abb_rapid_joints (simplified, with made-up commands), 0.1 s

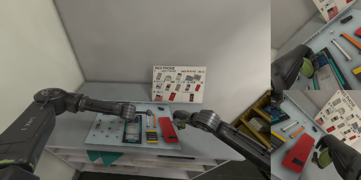R joints 34 56 -40 131 40 -82 48, 425 -215 70, 1 1 -100, 99 14 1, 5, tips 17 33 106, 18 61 108, 6 44 75, -10 40 66, -21 39 60. L joints 87 26 -105 112 43 -78 98, 471 48 39, -1 1 -100, -100 -4 1, 0, tips 18 -35 106, 19 -55 108, 7 -43 69, -10 -41 61, -21 -40 55. Torso joints 377. Base. Camera 109 4 559, 79 6 -61, 7 -100 0
T_ROB_R: MoveAbsJ [33.9,56.3,-40.2,131.0,39.7,-81.5,48.2], v10, fine, tool0;
T_ROB_R: g_MoveTo 4.8;
T_ROB_R: Set_thumb [17.5,32.7,106.0];
T_ROB_R: Set_index [18.1,61.4,107.8];
T_ROB_R: Set_middle [6.3,43.7,74.5];
T_ROB_R: Set_ring [-9.8,40.1,66.3];
T_ROB_R: Set_little [-21.3,38.7,59.7];
T_ROB_L: MoveAbsJ [86.5,26.0,-105.4,111.8,43.0,-78.4,98.1], v10, fine, tool0;
T_ROB_L: g_MoveTo 0.0;
T_ROB_L: Set_thumb [17.7,-34.9,106.1];
T_ROB_L: Set_index [18.9,-54.8,107.8];
T_ROB_L: Set_middle [6.7,-43.4,68.5];
T_ROB_L: Set_ring [-10.2,-41.0,61.1];
T_ROB_L: Set_little [-21.3,-40.3,55.4];
Set_torso [376.9];
Set_base [0.0,0.0,0.0];

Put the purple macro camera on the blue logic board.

T_ROB_R: MoveAbsJ [34.0,56.3,-40.2,131.1,39.8,-81.6,48.2], v10, fine, tool0;
T_ROB_R: g_MoveTo 4.9;
T_ROB_R: Set_thumb [17.5,32.6,106.0];
T_ROB_R: Set_index [18.0,61.6,107.8];
T_ROB_R: Set_middle [6.0,43.9,74.3];
T_ROB_R: Set_little [-21.5,38.7,59.3];
T_ROB_L: MoveAbsJ [86.0,24.1,-105.1,109.7,42.6,-78.0,97.5], v150, fine, tool0;
T_ROB_L: Set_thumb [18.2,-37.6,104.9];
T_ROB_L: Set_index [19.1,-53.5,106.7];
T_ROB_L: Set_middle [6.7,-43.5,68.9];
T_ROB_L: Set_ring [-10.4,-41.3,60.9];
T_ROB_L: Set_little [-20.4,-39.5,55.9];
Set_base [0.1,-0.1,0.0];
